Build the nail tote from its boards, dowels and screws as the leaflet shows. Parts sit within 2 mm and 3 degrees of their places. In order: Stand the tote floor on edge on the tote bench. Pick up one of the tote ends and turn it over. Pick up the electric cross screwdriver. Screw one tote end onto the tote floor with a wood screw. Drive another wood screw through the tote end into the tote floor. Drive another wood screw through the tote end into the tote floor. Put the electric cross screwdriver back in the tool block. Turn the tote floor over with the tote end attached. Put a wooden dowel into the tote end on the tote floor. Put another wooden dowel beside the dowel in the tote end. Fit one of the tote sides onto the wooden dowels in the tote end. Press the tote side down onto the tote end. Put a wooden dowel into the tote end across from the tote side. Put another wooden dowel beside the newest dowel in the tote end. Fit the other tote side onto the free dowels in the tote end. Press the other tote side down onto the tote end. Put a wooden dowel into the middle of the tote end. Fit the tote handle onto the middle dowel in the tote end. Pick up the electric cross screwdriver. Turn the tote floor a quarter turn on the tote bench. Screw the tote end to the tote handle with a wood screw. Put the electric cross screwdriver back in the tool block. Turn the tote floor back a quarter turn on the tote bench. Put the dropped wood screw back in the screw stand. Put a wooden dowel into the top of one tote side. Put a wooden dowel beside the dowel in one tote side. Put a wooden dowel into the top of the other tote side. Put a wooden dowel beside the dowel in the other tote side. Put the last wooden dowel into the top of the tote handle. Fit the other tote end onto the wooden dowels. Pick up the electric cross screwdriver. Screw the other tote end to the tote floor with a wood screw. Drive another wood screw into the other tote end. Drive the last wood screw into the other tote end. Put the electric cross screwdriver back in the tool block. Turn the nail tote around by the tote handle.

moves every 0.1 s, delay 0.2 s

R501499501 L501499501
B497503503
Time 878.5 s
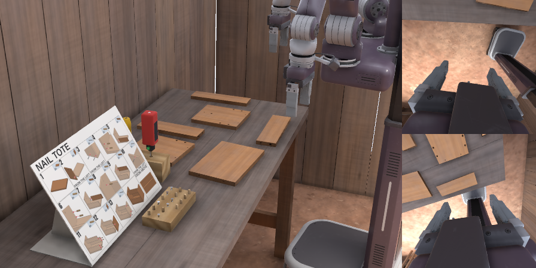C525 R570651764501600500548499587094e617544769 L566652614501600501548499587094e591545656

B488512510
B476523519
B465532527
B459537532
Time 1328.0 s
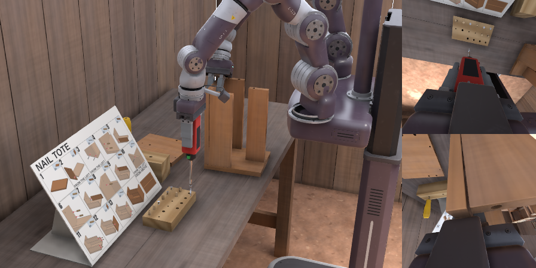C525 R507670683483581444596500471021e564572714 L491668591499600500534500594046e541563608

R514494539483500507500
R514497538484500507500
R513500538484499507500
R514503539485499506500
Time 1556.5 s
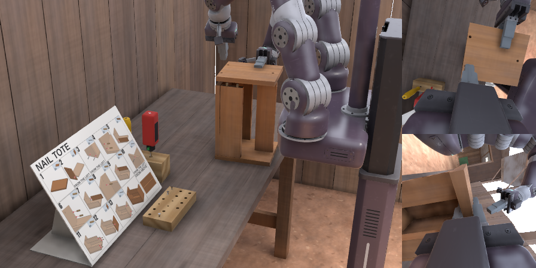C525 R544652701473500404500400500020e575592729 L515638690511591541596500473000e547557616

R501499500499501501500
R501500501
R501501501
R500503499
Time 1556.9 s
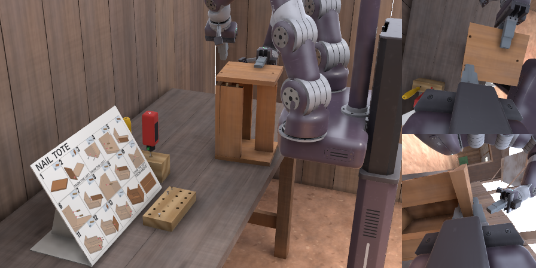C525 R544653702472499404500400501020e575592729 L515638690511591541596500473000e547557616

R500503498
R501502498
hold
R501499499
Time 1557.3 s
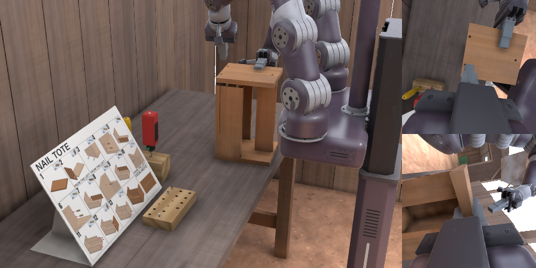C525 R544654702472499404500400501020e575594730 L515638690511591541596500473000e547557616

hold
hold
L500506499
L500514500
L500521500
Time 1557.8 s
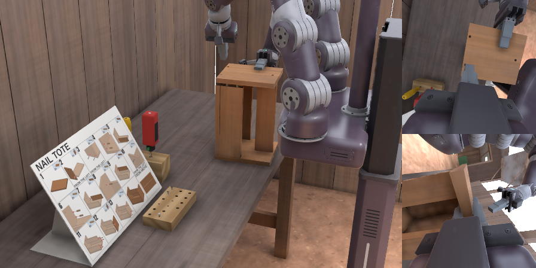C525 R544655702472499404500400501020e575594730 L515639690511591541596500473000e546557616

L500523499500501500500
L499521499
L500519499
L500513499
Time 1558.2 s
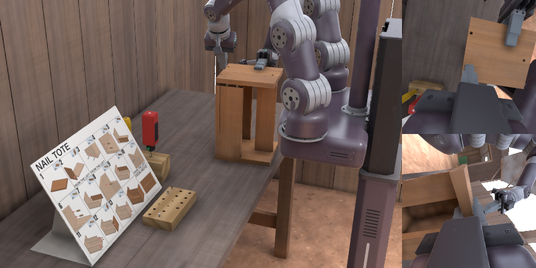C525 R544655702472499404500400501020e575594730 L514648691512591540596500472000e544560620

L500507499
hold
hold
hold
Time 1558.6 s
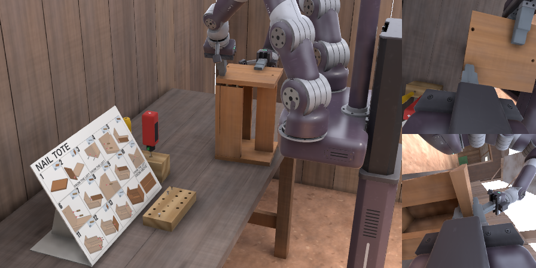C525 R544655702472499404500400501020e575594730 L514652691512591540596500472000e542561621

R500500498 L501501499
R500503498 L501504499
R500504499 L501507499
R500505499 L501509499
R500505499 L501511499
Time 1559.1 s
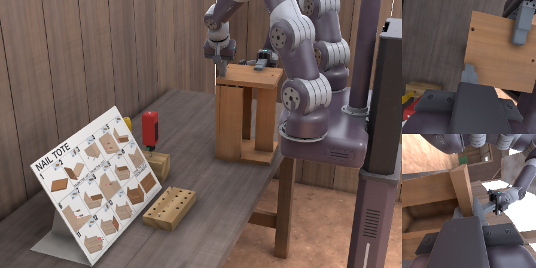C525 R544655702472499404500400501020e575594730 L514653691511591541596501472000e542561621

R500506499 L501513499
L501514499
R500506499 L501514499499500499500
R500506499 L501515499
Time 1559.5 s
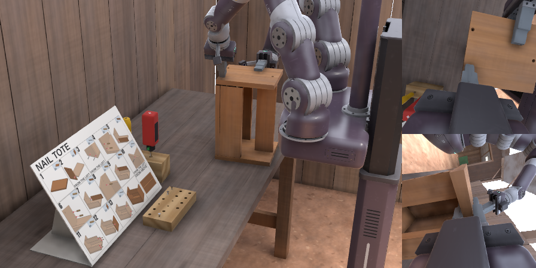C525 R544656702472500404500400501020e574595731 L514653691511590542596501472000e542561622

R500506499
R500507499 L501515499
hold
L501515499
L501516499
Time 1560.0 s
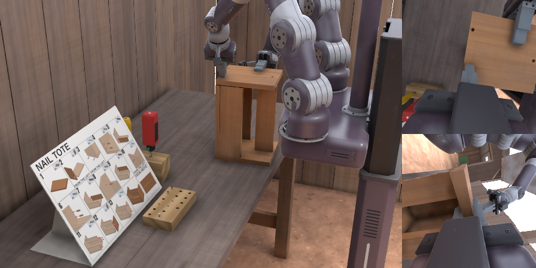C525 R544656702472500404500400500020e574595731 L514654691511590543596502472000e542561622

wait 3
R500507499
hold
hold
R500505499 L501511499
R501504499 L501506498
R501502499 L500496494
R501501499500500500510 L499487486
R502500501500500500509 L496486473
R504498505500500501511 L493496459
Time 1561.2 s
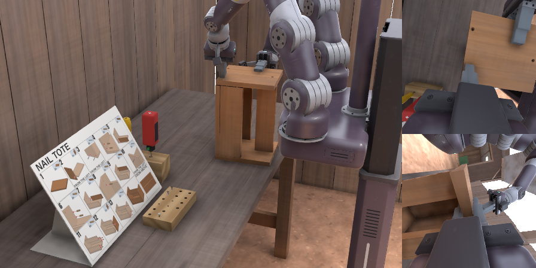C525 R544656702472500404500400500021e575595730 L514653689512590541596500472000e543560619

R505498511 L492508448
R507499517500500500503 L490515442
R509499525 L490519440
R511500531 L490520439
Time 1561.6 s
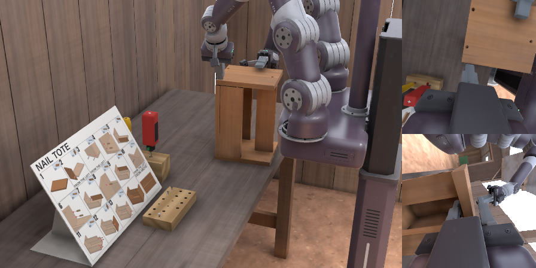C525 R546656706472500404500400500045e576596733 L512652672512590541596500472000e544557609

R511499526 L490520438
R511498515 L490520439
R515493505 L491520438
R518488498 L491520438
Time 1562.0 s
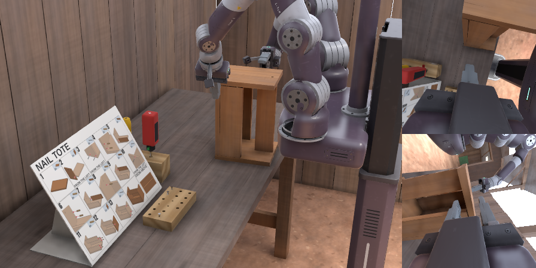C525 R550656718472500404500400500045e580599738 L508660648512590542596500472000e542556601

R521483492 L491519438498500501500
R521480489500500500500 L491519438
R519480486e511478491 L492518441e489505487
R515481484 L493516446e483508477
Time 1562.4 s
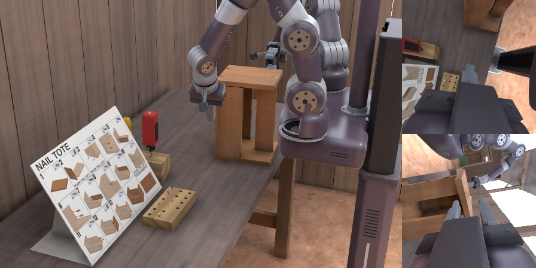C525 R557650717471500404500400500045e585593735 L504667623512590542596500472000e536559592

R509485485 L495511459e486506481
R504491487 L497507473e490503487
R501497492 L499504486e496503494
Le499501498
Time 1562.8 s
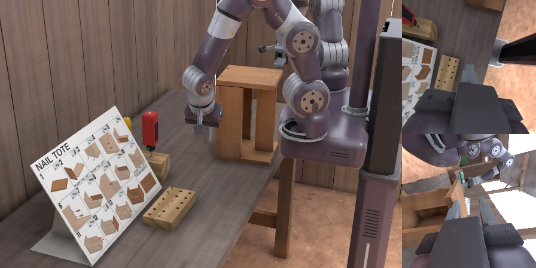C525 R562643711471500404500400500045e588585731 L502673603512590542596500472000e530561584

R501499500
hold
hold
hold
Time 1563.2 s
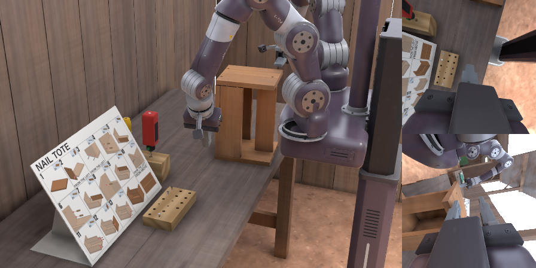C525 R562643710471500404500400500045e588585731 L502673602512590541596500472000e530562584

L500501499
hold
hold
hold
R501499499 L501499499
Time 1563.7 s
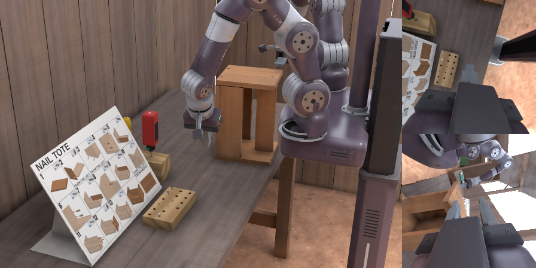C525 R562643710471500404500400500045e588585731 L502674601512590541596500472000e530562584

R501496499 L501495499e500496500
R501491499e500492499 L501490500e499490500
R501485499e500487499 L500486500e498485500
R500481499e500482500 L500482499e498481500
R500477500e500478501 L501477499e499477500
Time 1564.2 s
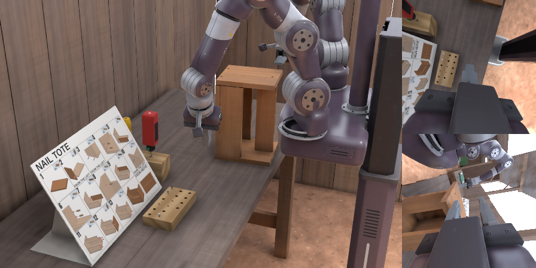C525 R563640710471500404500400500045e588581730 L502671602512591541596500472000e530558584

R501473500e500474500 L501473499e501474500
R501470499e501472498 L501470500e504473501
R501470499e501473498 L500470499e504473501
R501474499e500475499 L500474499e501475500
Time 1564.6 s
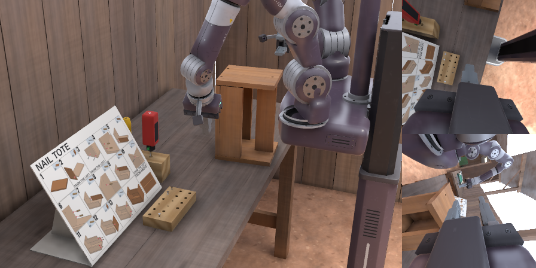C525 R562630710471500404500400500045e588571730 L502661601512590541596500472000e531548584

R501477499e500477501 L500477499e499477500
R500477499e500478501 L501478500e499477500
R500477500e500477500 L501477500e499477500
R501475500e500476500 L501475499e501476500
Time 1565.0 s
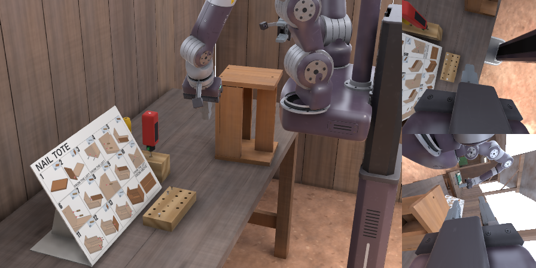C525 R562619710471500404500400500045e588561730 L502650601512591541596500472000e531537584

R501476499e500477500 L501476499e500477500
R501477499e500478500 L501477499e499478500
R501477499e500478501 L501478499e499478500
R501477499e500477501 L500477499e499477500
